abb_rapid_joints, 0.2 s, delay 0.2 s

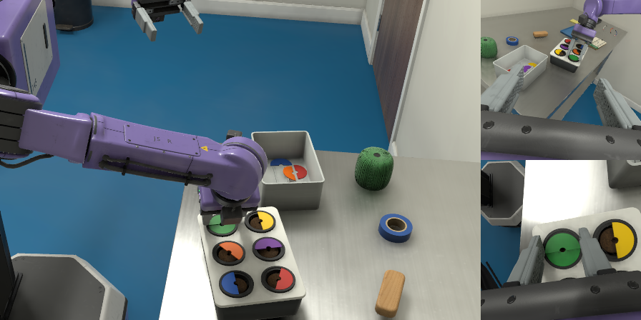R joints 137 54 25 85 124 87 -124, 514 -339 81, -8 47 -88, 98 17 0, 47. L joints 143 67 53 144 66 13 43, 408 27 256, 46 -85 -25, -87 -49 5, 94. Torso joints 679. Camera 496 -1205 869, 4 79 -61, 100 -1 5
T_ROB_R: MoveAbsJ [137.4,54.1,25.3,85.4,123.6,86.8,-123.5], vmax, fine, tool0;
T_ROB_R: g_MoveTo 47.3;
T_ROB_L: MoveAbsJ [142.5,67.4,52.8,143.8,65.6,12.5,43.4], vmax, fine, tool0;
T_ROB_L: g_MoveTo 94.0;
Set_torso [678.9];

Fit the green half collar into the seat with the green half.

T_ROB_R: MoveAbsJ [137.1,54.2,25.4,85.4,123.6,86.6,-123.5], vmax, fine, tool0;
T_ROB_R: g_MoveTo 45.9;
T_ROB_L: MoveAbsJ [142.5,67.4,52.9,143.8,65.5,12.6,43.5], vmax, fine, tool0;
